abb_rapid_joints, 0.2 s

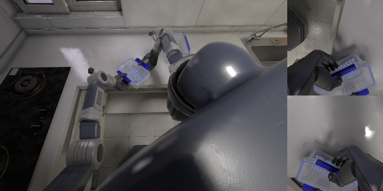R joints 57 56 -33 30 -122 99 -119, 482 -450 850, 20 94 -29, -6 -28 -96, 28, tips 15 25 124, 21 67 125, 3 68 126, -13 68 121, -27 70 109. L joints -45 49 4 37 23 -60 131, 486 -311 850, 11 -95 -29, 3 -29 96, 27, tips 15 -25 124, 21 -67 125, 4 -67 125, -13 -68 121, -27 -70 110. Torso joints 609. Camera 78 -50 1453, 34 -36 -87, -72 -69 0
T_ROB_R: MoveAbsJ [57.1,55.6,-32.8,29.6,-121.6,99.4,-118.8], vmax, fine, tool0;
T_ROB_R: g_MoveTo 28.1;
T_ROB_R: Set_thumb [14.8,24.6,124.3];
T_ROB_R: Set_index [20.7,67.3,125.5];
T_ROB_R: Set_middle [3.5,68.2,125.6];
T_ROB_R: Set_ring [-12.7,67.5,121.1];
T_ROB_R: Set_little [-27.3,69.8,109.2];
T_ROB_L: MoveAbsJ [-45.4,49.3,4.2,37.0,23.1,-59.8,131.4], vmax, fine, tool0;
T_ROB_L: g_MoveTo 27.4;
T_ROB_L: Set_thumb [14.8,-24.7,124.5];
T_ROB_L: Set_index [20.5,-66.9,125.0];
T_ROB_L: Set_middle [4.1,-67.3,125.3];
T_ROB_L: Set_ring [-12.5,-67.7,121.4];
T_ROB_L: Set_little [-27.2,-70.0,109.6];
Set_torso [609.3];

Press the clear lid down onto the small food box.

T_ROB_R: MoveAbsJ [57.5,54.7,-33.2,31.9,-122.3,98.9,-117.3], vmax, fine, tool0;
T_ROB_R: g_MoveTo 13.1;
T_ROB_R: Set_thumb [15.8,31.0,123.3];
T_ROB_R: Set_index [20.7,67.4,125.5];
T_ROB_R: Set_middle [3.8,68.1,125.9];
T_ROB_R: Set_ring [-12.7,67.6,121.1];
T_ROB_R: Set_little [-27.5,69.3,109.3];
T_ROB_L: MoveAbsJ [-45.5,48.9,4.5,37.0,23.8,-58.9,130.7], vmax, fine, tool0;
T_ROB_L: g_MoveTo 12.4;
T_ROB_L: Set_thumb [14.8,-31.2,124.2];
T_ROB_L: Set_middle [4.1,-66.8,125.3];
T_ROB_L: Set_ring [-12.5,-67.9,121.4];
T_ROB_L: Set_little [-27.3,-70.2,109.6];
